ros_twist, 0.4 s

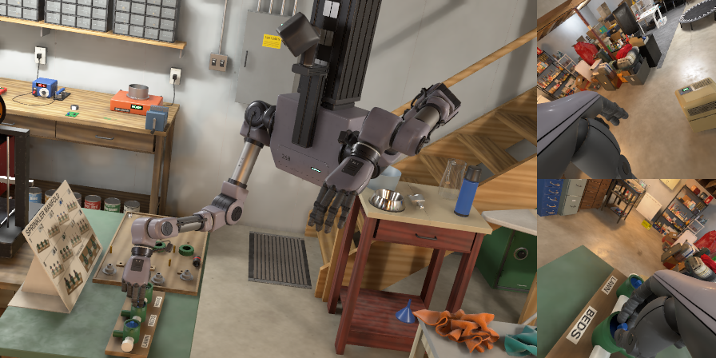R 564 -181 82, 0 0 -100, 77 64 0, 7, tips 16 36 123, 21 59 125, 5 57 123, -11 41 62, -27 38 56. L 592 425 634, 0 0 -100, -100 0 0, 96, tips 15 12 123, 26 -105 124, 5 -106 125, -16 -106 122, -40 -102 103. Base. Camera 1642 995 1148, -76 -54 -36, -62 77 16

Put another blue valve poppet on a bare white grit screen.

right_twist: {linear: {x: -0.005, y: -0.037, z: 0.041}, angular: {x: 0.03, y: -0.07, z: 0.10}}
right_gripper: {position: 0.033}
right_thumb: {thumb_x: -0.002, thumb_y: -0.019, thumb_z: 0.001}
right_index: {index_x: 0.003, index_y: 0.018, index_z: -0.001}
right_middle: {middle_x: 0.000, middle_y: 0.020, middle_z: 0.001}
right_ring: {ring_x: 0.000, ring_y: -0.001, ring_z: 0.004}
right_little: {little_x: 0.000, little_y: -0.002, little_z: 0.005}
left_twist: {linear: {x: 0.000, y: 0.000, z: 0.000}, angular: {x: 0.00, y: 0.00, z: 0.00}}
left_gripper: {position: 0.096}
left_thumb: {thumb_x: 0.000, thumb_y: 0.000, thumb_z: 0.000}
left_index: {index_x: 0.000, index_y: 0.000, index_z: 0.000}
left_middle: {middle_x: 0.000, middle_y: 0.000, middle_z: 0.000}
left_ring: {ring_x: 0.000, ring_y: 0.000, ring_z: 0.000}
left_little: {little_x: 0.000, little_y: 0.000, little_z: 0.000}
cmd_vel: {linear: {x: 0.000, y: 0.000}, angular: {z: 0.000}}
